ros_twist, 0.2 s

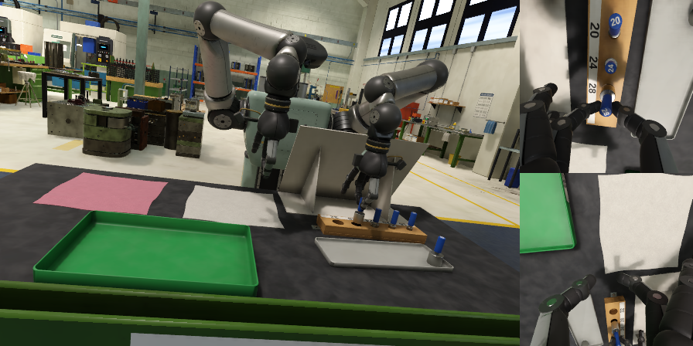R 509 -121 1034, -11 0 -99, -99 0 11, 30, tips 0 -25 145, 23 103 129, 0 23 147, -23 103 129. L 488 164 967, -6 1 -100, 100 1 -6, 10, tips 0 14 144, 23 -77 145, 0 -13 145, -23 -80 145. Base. Camera 1283 -252 1231, -95 15 -26, 11 98 15

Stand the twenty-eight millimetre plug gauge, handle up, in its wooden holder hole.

right_twist: {linear: {x: 0.000, y: 0.000, z: 0.000}, angular: {x: 0.00, y: 0.00, z: 0.00}}
right_gripper: {position: 0.030}
right_thumb: {thumb_x: 0.000, thumb_y: 0.000, thumb_z: 0.000}
right_index: {index_x: 0.000, index_y: 0.000, index_z: 0.000}
right_middle: {middle_x: 0.000, middle_y: 0.000, middle_z: 0.000}
right_ring: {ring_x: 0.000, ring_y: 0.000, ring_z: 0.000}
left_twist: {linear: {x: -0.002, y: -0.003, z: -0.030}, angular: {x: 0.00, y: 0.00, z: 0.00}}
left_gripper: {position: 0.000}
left_thumb: {thumb_x: 0.000, thumb_y: 0.000, thumb_z: 0.000}
left_index: {index_x: 0.000, index_y: 0.000, index_z: 0.000}
left_middle: {middle_x: 0.000, middle_y: 0.000, middle_z: 0.000}
left_ring: {ring_x: 0.000, ring_y: 0.000, ring_z: 0.000}
cmd_vel: {linear: {x: 0.000, y: 0.000}, angular: {z: 0.00}}
